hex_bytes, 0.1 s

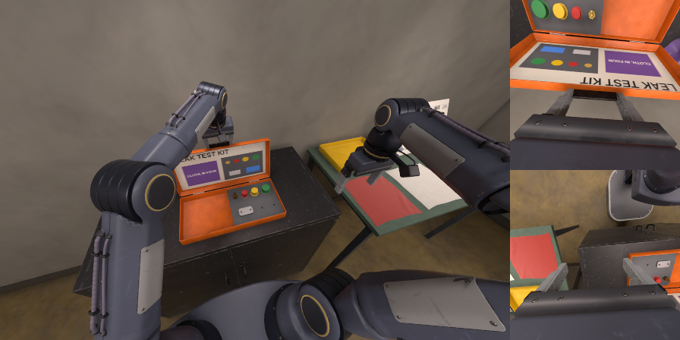R 302 392 333, 0 100 1, -96 0 -27, 105. L -142 398 552, -10 94 33, -96 0 -28, 80. Base. Camera 651, 0 70 71, 100 0 0

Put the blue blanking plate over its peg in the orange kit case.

6F48618728097DE81A12C8D680379F8008008004F8800800800
